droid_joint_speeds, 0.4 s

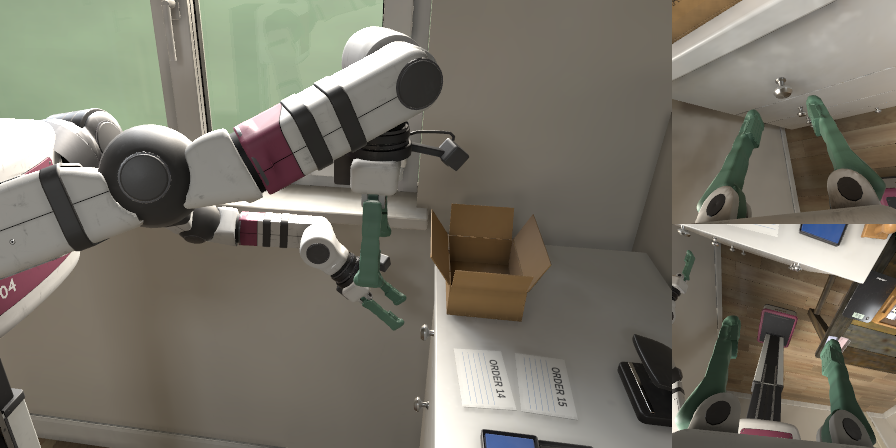R joints 105 0 16 -157 114 -152, 525 52 460, 0 0 -100, 0 -100 0, 100. L joints 12 40 70 -138 39 -14, 545 411 119, 73 9 -68, 0 -99 -14, 56. Torso joints 837. Camera 568 -500 779, -14 88 -46, 99 16 0

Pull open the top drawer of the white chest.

[0.04, 0.00, -0.09, 0.00, -0.05, -0.02, 0.00, 0.18, -0.11, -0.42, 0.12, -0.18, -0.31, 0.44, 0.000]
